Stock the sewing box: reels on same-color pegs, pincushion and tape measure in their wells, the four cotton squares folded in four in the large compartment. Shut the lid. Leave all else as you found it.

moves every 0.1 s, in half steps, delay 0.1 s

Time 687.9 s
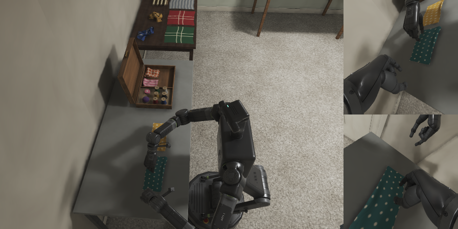C552 R466866424500600500482500402022t515521624i516572625m507544574r490540566l478539560e517834505 L466848366501600501565500424022t515479624i515427625m506457574r490460566l479461560e541805299

R507540505500486502500
R506542503500490500500
R504540502500494500500
R502536502
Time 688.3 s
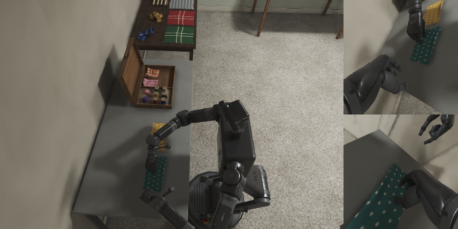C552 R467875425500600501490501400022t515521624i516572625m507544574r490540566l478539560e519837505 L466848366501600501565500424022t515479624i515427625m506457574r490460566l479461560e541805299

R502524502
R502512502
R502504502
hold
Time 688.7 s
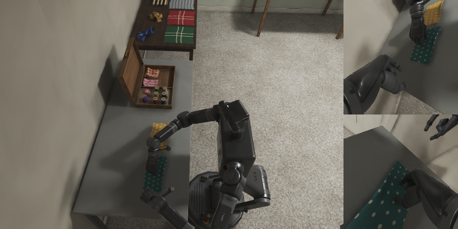C552 R467880425500600501491501400022t515521624i516572625m507544574r490540566l478539560e520839504 L466848366501600501565500424022t515479624i515427625m506457574r490460566l479461560e541805299

hold
R502498502
R502502502
R502504502
R502506502
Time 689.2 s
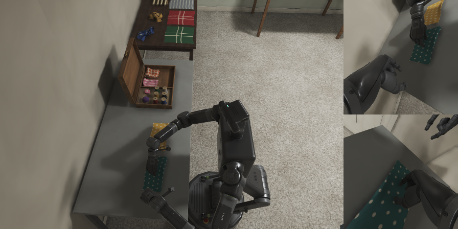C552 R467880425500600501491501400022t515521624i516572625m507544574r490540566l478539560e520839504 L466848366501600501565500424022t515479624i515427625m506457574r490460566l479461560e541805299

R502506502
R500506502
R500506500
R502506502i499501500
